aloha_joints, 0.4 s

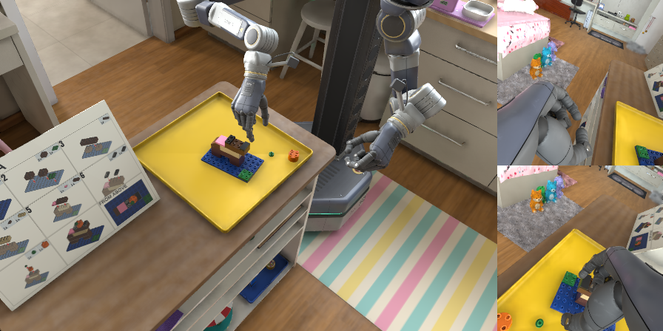R joints 15 79 -85 96 49 -71 76, 496 69 127, -4 26 -97, 98 20 1, 39, tips 15 10 125, 15 82 126, 6 44 74, -10 40 66, -21 39 59. L joints 96 22 -56 120 59 -76 38, 449 309 166, 47 -67 -58, -82 -58 -1, 4, tips 17 -33 106, 18 -61 108, 7 -43 74, -10 -41 66, -22 -40 59. Torso joints 430. Base. Camera 1109 572 916, -49 -42 -77, -68 73 3
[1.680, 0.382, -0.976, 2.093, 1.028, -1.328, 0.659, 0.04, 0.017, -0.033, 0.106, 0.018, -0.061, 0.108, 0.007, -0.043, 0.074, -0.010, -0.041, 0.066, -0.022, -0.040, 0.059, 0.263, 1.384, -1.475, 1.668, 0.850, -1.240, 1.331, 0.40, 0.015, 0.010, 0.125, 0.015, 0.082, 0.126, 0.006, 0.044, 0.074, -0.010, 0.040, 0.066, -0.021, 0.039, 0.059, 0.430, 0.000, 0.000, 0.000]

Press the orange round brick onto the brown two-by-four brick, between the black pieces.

[1.680, 0.382, -0.976, 2.093, 1.028, -1.328, 0.659, 0.04, 0.017, -0.033, 0.106, 0.019, -0.061, 0.107, 0.007, -0.043, 0.074, -0.010, -0.040, 0.066, -0.021, -0.040, 0.059, 0.261, 1.142, -1.541, 1.773, 0.593, -1.087, 1.568, 0.24, 0.015, 0.018, 0.125, 0.015, 0.074, 0.126, 0.006, 0.044, 0.075, -0.010, 0.040, 0.067, -0.022, 0.039, 0.060, 0.430, 0.000, 0.000, 0.000]
